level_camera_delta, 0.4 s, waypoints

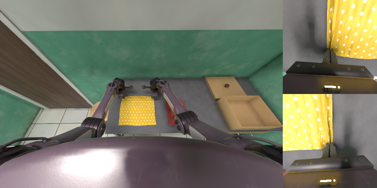R 105 759 438, 0 100 0, -1 0 100, 2. L -166 759 436, 1 100 -1, 0 -1 -100, 2. Base. Head 0 58. Camera 772, 0 85 53, 100 0 0

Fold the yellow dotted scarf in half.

R501503494499500500499 L500502493499500500500 B500500500
